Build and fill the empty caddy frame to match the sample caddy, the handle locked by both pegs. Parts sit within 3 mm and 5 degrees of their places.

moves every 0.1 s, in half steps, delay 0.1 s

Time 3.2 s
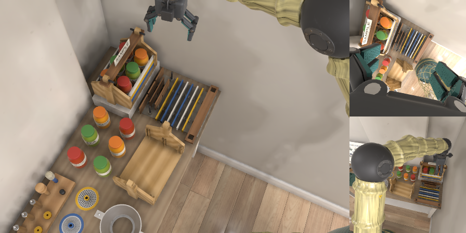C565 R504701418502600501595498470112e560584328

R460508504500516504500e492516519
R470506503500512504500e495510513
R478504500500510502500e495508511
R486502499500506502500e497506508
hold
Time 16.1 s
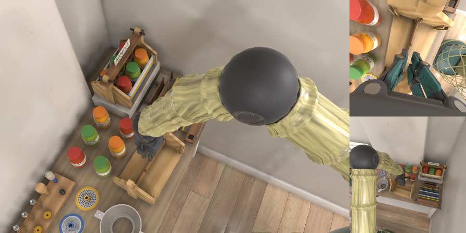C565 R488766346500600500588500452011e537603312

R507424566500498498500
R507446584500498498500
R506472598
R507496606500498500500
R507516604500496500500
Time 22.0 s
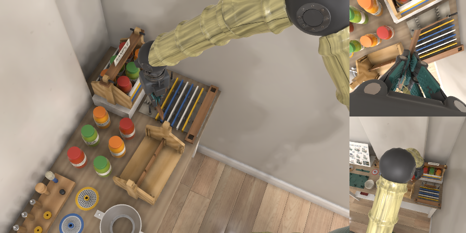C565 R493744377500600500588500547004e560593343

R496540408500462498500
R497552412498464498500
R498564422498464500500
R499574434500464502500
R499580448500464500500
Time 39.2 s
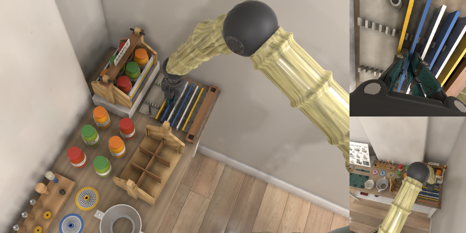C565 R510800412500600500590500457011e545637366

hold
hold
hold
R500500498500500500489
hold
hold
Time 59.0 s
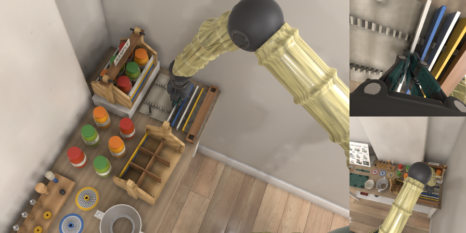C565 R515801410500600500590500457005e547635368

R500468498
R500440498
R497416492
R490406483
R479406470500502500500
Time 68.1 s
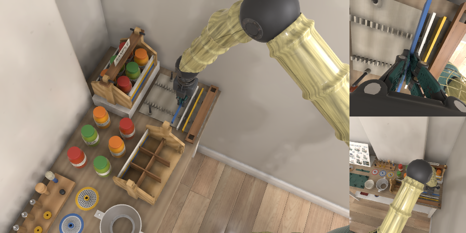C565 R520785407500600500590500457005e553620364

R496392484e525416453
R494394477500502498500e522420445
R492396467e520422440
R489402455500502498500e515426434
R486410441498504500500e513432428
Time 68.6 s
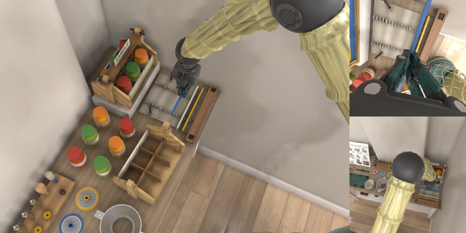C565 R519760401500600500590500456005e558602353

R482426425e506442423
R479444412500502498500e502452421
R476466402500502498500e492466422
R475488396
R475508396498502500500
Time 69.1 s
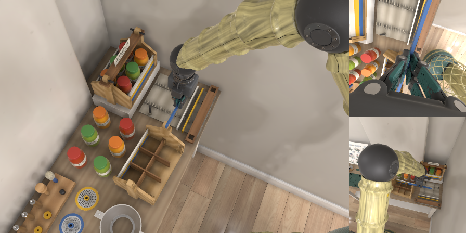C565 R513744375500600500589500454005e559586327

R475524398
R477536400498502500500
R478546404
R480556408500502500500
R481564416500502500500
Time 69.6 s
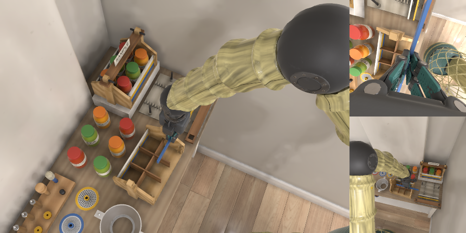C565 R507755349500600500588500452005e548590313

R482572423
R483576433
R489572451
R495558472
R499540490
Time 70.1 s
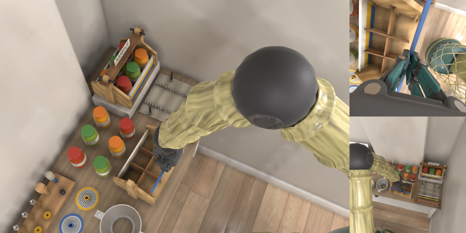C565 R504772334501600500588499452005e538600308

R500524498
R500512500
hold
hold
hold
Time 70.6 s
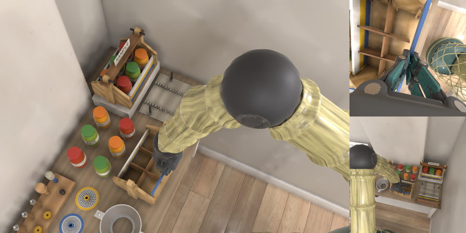C565 R503777333500600500588500452005e534605310

R502510500
R500520500
R500524498
R500526498
R500530500
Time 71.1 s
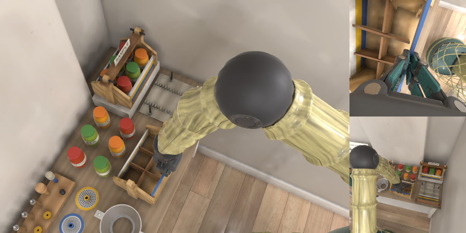C565 R504781333500600500588500452005e533608312

R500538500
R500552500
R500562500
R500554498
R500540500
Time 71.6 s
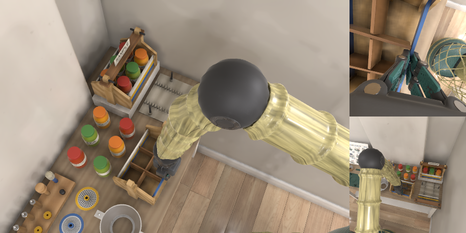C565 R504795333501600500588499452005e527619316

R502526500
R502516500
R500508498
R500502498500500500500
hold
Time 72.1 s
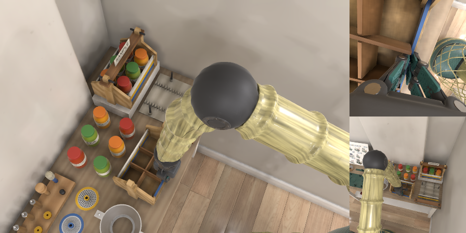C565 R504800333500600500588500452005e525624318

hold
R500500500500500500510
R500500500500500500505
hold
hold
R500494500
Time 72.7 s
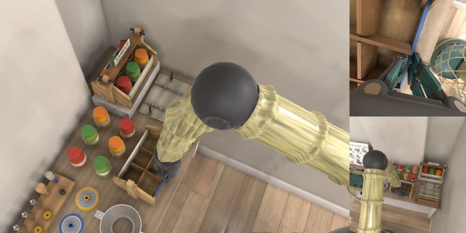C565 R504800333500600500587500452011e525625318

R500468500
R500438500
R502414500
R505404506
R508404521e549422487
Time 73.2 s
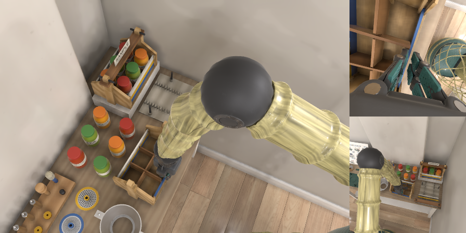C565 R504785333500600500587500452011e532610313

R514410541
R525424564500498498500
R532442579
R537462589500496500500
R538476595
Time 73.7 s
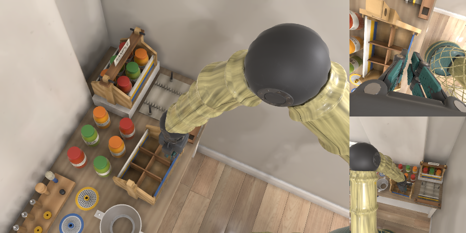C565 R510765349500600500588500453011e546595321

R538490599500498500500
R538502599500498498500
R540512596
R538520595502498500500
R536532593502496500500
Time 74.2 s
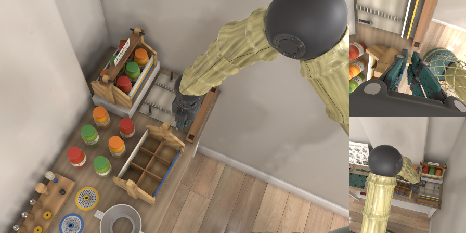C565 R519764373500600499589499455011e552596337

R535542589
R533556581502498500500
R530566571
R524576558500498500500e508568574
R516580541e503570564
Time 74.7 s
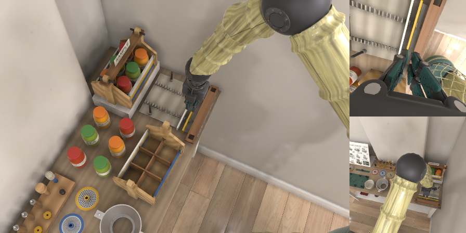C565 R529779398500600500590499457011e556612362

R508568523
R503548508
R500528500
R502516496
R500506498
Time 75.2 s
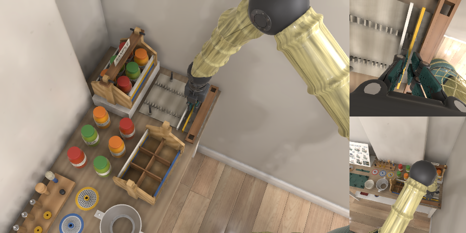C565 R531793402501600499590499457011e555623369

hold
hold
hold
hold
hold
R500514500
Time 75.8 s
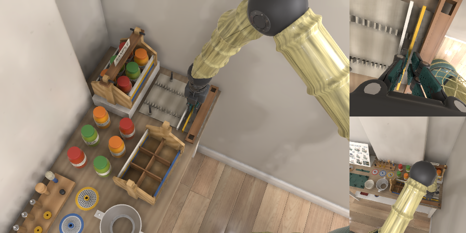C565 R531794402500600499590499457011e555623369

R500526498
R500526498
R500518500
R500514500
R500510498
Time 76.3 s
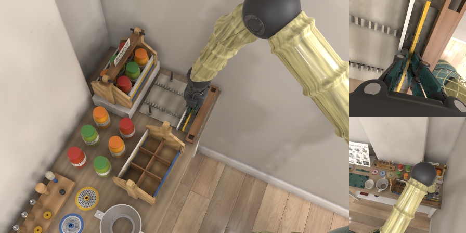C565 R531800402501600499590499457011e553628371

hold
hold
hold
hold
R500500500502500500489
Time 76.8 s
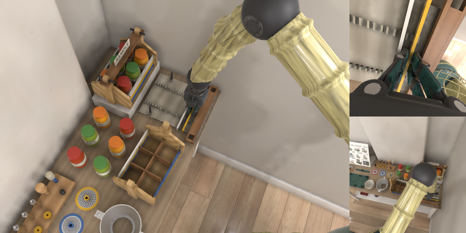C565 R531801402500600499590499457011e553629371

hold
hold
hold
R500492498
R500464498
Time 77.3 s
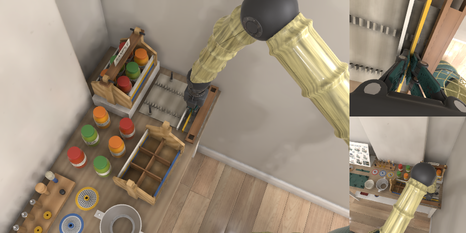C565 R531800402501600500590500457005e553628370

R500432498
R497406488498500500500
R491398475
R481404456500502498500
R473418436
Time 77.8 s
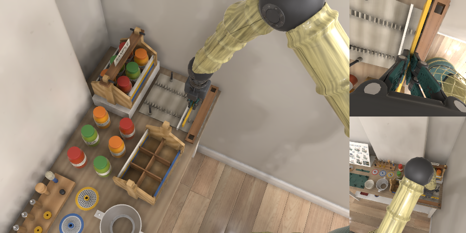C565 R529777397500600500590500457005e557609359

R465438419500502498500
R462458407500504500500
R459476400
R459488398498502500500
R459498396498502500500
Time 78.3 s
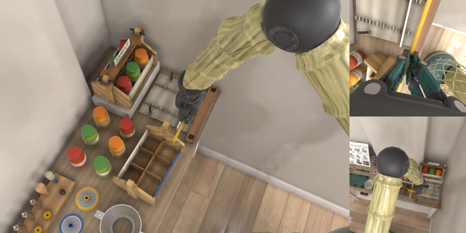C565 R520767375500600501589500455005e552599341

R459506398498504500500e467498437
R459514398e466506439
R457520398500502500500e463512435
R460526402500502500500e461518434
R464526407
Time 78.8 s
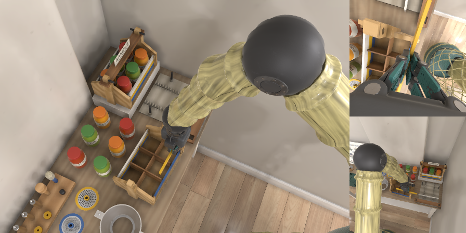C565 R508771344501600501588499452005e540600317

R472524428498502502500
R481522454
R492520479
R497516494
hold
